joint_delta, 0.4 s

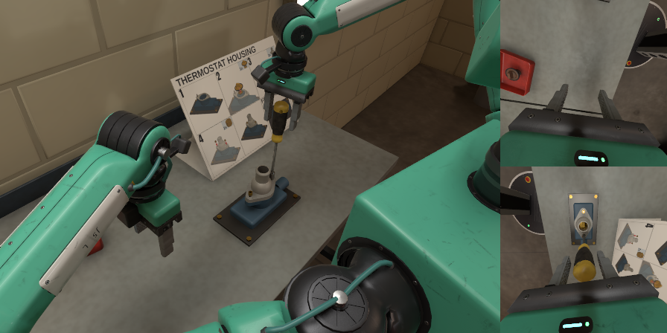R joints 136 16 -121 107 131 -67 136, 488 -21 270, 0 1 -100, 91 41 0, 52. L joints 90 78 -71 136 -77 103 -16, 377 338 221, 1 0 -100, -97 -25 -1, 60. Torso joints 596. Base. Camera -11 444 738, 58 -46 -67, -57 -82 6

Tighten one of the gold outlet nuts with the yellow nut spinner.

R423536589501424433035500 L499501500501499499500500
